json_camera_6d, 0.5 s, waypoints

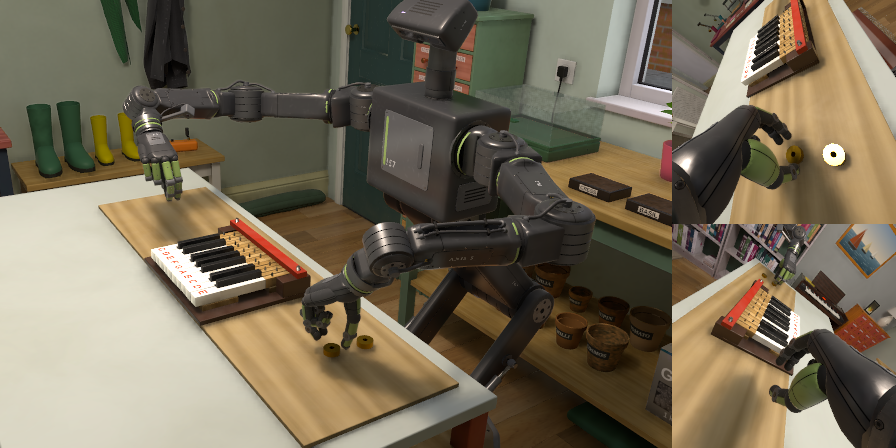R -365 -68 1535, 8 97 22, 46 16 -87, 30, tips 15 24 124, 24 69 125, 6 69 125, -10 41 66, -22 39 60. L -6 186 1159, -3 92 39, 80 25 -54, 37, tips 15 -21 125, 24 -72 126, 6 -73 125, -10 -41 66, -21 -39 60. Base. Camera 675, 4 -92 -40
{"right": {"position": [-0.365, -0.068, 1.535], "rotation": [0.883, -0.172, 0.436, 0.462, 0.161, -0.872], "gripper": 0.030, "thumb": [0.015, 0.024, 0.124], "index": [0.024, 0.069, 0.125], "middle": [0.006, 0.069, 0.125], "ring": [-0.010, 0.041, 0.066], "little": [-0.022, 0.039, 0.060]}, "left": {"position": [-0.006, 0.186, 1.159], "rotation": [0.594, -0.296, 0.748, 0.804, 0.255, -0.538], "gripper": 0.037, "thumb": [0.015, -0.021, 0.125], "index": [0.024, -0.072, 0.126], "middle": [0.006, -0.073, 0.125], "ring": [-0.010, -0.041, 0.066], "little": [-0.021, -0.039, 0.060]}, "base": [0.000, 0.000, 0.000]}

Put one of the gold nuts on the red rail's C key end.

{"right": {"position": [-0.365, -0.069, 1.535], "rotation": [0.883, -0.173, 0.436, 0.462, 0.161, -0.872], "gripper": 0.029, "thumb": [0.014, 0.025, 0.124], "index": [0.024, 0.069, 0.125], "middle": [0.006, 0.069, 0.125], "ring": [-0.010, 0.041, 0.065], "little": [-0.021, 0.039, 0.060]}, "left": {"position": [-0.007, 0.205, 1.167], "rotation": [0.601, -0.295, 0.743, 0.798, 0.269, -0.539], "gripper": 0.037, "thumb": [0.015, -0.021, 0.125], "index": [0.024, -0.073, 0.126], "middle": [0.006, -0.073, 0.125], "ring": [-0.010, -0.041, 0.066], "little": [-0.021, -0.039, 0.060]}, "base": [0.000, 0.000, 0.000]}
